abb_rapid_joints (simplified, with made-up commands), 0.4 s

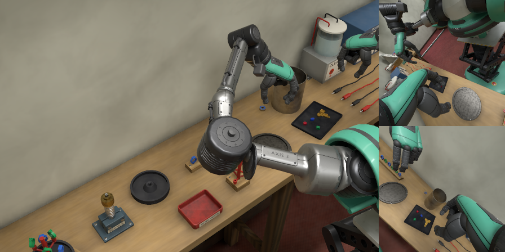R joints 106 48 -67 133 -100 90 -119, 389 -58 238, 1 0 -100, 92 38 1, 17, tips 15 25 124, 15 69 126, 6 44 75, -10 40 66, -21 39 60. L joints -47 116 71 107 141 -83 -67, 397 184 214, -1 1 -100, 33 95 0, 43, tips 15 -18 124, 23 -76 126, 6 -76 126, -10 -40 66, -21 -39 59. Torso joints 219. Base. Camera -343 796 1020, 65 -30 -70, -43 -90 -1
T_ROB_R: MoveAbsJ [106.4,48.4,-67.0,132.7,-99.9,90.2,-118.8], v10, fine, tool0;
T_ROB_R: g_MoveTo 16.8;
T_ROB_R: Set_thumb [14.7,24.5,124.3];
T_ROB_R: Set_index [15.4,69.2,125.6];
T_ROB_R: Set_middle [6.1,43.6,74.5];
T_ROB_R: Set_ring [-9.7,40.2,66.5];
T_ROB_R: Set_little [-20.9,39.3,60.0];
T_ROB_L: MoveAbsJ [-47.5,115.8,71.0,107.5,141.0,-82.6,-67.1], v10, fine, tool0;
T_ROB_L: g_MoveTo 43.1;
T_ROB_L: Set_thumb [14.9,-17.9,124.5];
T_ROB_L: Set_index [23.3,-76.3,125.7];
T_ROB_L: Set_middle [6.1,-75.8,125.6];
T_ROB_L: Set_ring [-9.9,-40.3,65.6];
T_ROB_L: Set_little [-21.3,-39.3,59.4];
Set_torso [219.1];
Set_base [0.0,0.0,0.0];

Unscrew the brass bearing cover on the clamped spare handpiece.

T_ROB_R: MoveAbsJ [106.7,47.3,-67.2,132.4,-100.1,90.6,-118.3], v30, fine, tool0;
T_ROB_R: g_MoveTo 16.7;
T_ROB_R: Set_thumb [14.5,24.7,124.5];
T_ROB_R: Set_index [14.8,69.0,125.8];
T_ROB_R: Set_middle [6.0,44.4,74.1];
T_ROB_R: Set_ring [-9.8,40.2,66.2];
T_ROB_R: Set_little [-20.6,39.3,60.1];
T_ROB_L: MoveAbsJ [-47.5,115.1,71.0,107.5,141.0,-82.9,-67.5], v30, fine, tool0;
T_ROB_L: g_MoveTo 43.6;
T_ROB_L: Set_thumb [15.0,-17.6,124.5];
T_ROB_L: Set_index [23.2,-76.4,125.7];
T_ROB_L: Set_middle [6.0,-76.4,125.8];
T_ROB_L: Set_ring [-10.8,-40.4,65.6];
T_ROB_L: Set_little [-21.0,-39.4,59.5];
Set_base [-1.0,11.6,0.3];
